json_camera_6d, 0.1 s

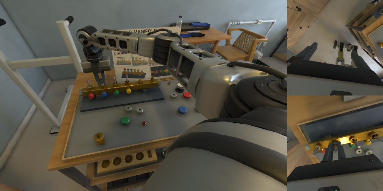R -199 -62 587, 0 73 68, 98 -14 15, 15. L -425 184 91, 0 73 69, 69 -50 53, 110. Base. Head -47 43. Camera 1270, 0 -73 -69
{"right": {"position": [-0.199, -0.062, 0.587], "rotation": [-0.204, -0.671, 0.713, 0.979, -0.139, 0.149], "gripper": 0.015}, "left": {"position": [-0.425, 0.184, 0.091], "rotation": [-0.728, -0.471, 0.498, 0.686, -0.500, 0.529], "gripper": 0.110}, "base": [0.000, 0.000, 0.000], "head": [-0.814, 0.756]}

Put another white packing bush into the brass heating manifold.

{"right": {"position": [-0.199, -0.062, 0.587], "rotation": [-0.204, -0.670, 0.713, 0.979, -0.139, 0.149], "gripper": 0.028}, "left": {"position": [-0.425, 0.184, 0.091], "rotation": [-0.728, -0.471, 0.498, 0.686, -0.500, 0.529], "gripper": 0.110}, "base": [0.000, 0.000, 0.000], "head": [-0.814, 0.756]}
